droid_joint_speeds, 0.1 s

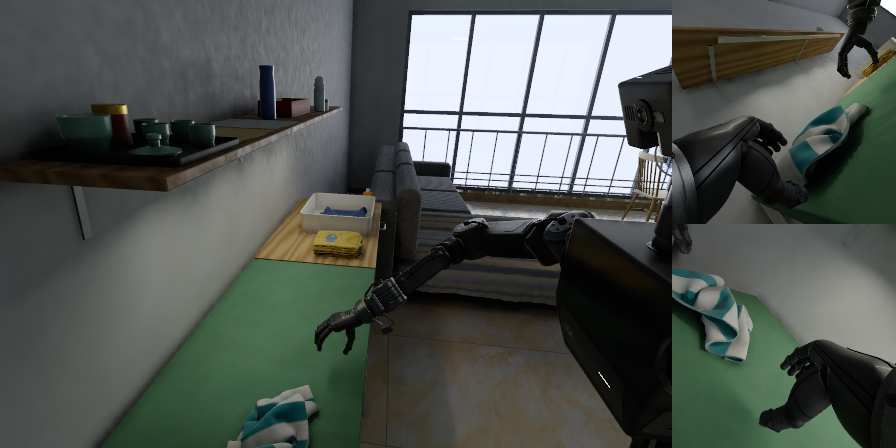R joints 47 62 -76 101 19 -30 60, 558 -263 863, 26 6 -96, 94 23 26, 57, tips 13 4 104, 18 74 106, 3 74 105, -10 75 102, -23 76 91. L joints 41 34 -73 69 26 21 27, 599 77 833, 49 -52 -69, -48 50 -72, 57, tips 13 -4 104, 18 -74 105, 3 -74 105, -10 -75 102, -22 -74 91. Torso joints 765. Base. Camera 452 521 1500, 12 -93 -35, -99 -14 2

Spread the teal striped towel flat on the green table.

[0.00, 0.00, 0.00, 0.00, 0.00, 0.00, 0.00, 0.29, 0.000, 0.000, 0.000, 0.000, 0.000, 0.000, 0.000, 0.000, 0.000, 0.000, 0.000, 0.000, 0.000, 0.000, 0.000, 0.06, -0.28, -0.04, -0.34, -0.03, 0.06, 0.01, 0.29, 0.000, 0.000, 0.000, 0.000, 0.000, 0.000, 0.000, 0.000, 0.000, 0.000, 0.000, 0.000, 0.000, 0.000, 0.000, 0.000, 0.000, 0.000, 0.00]
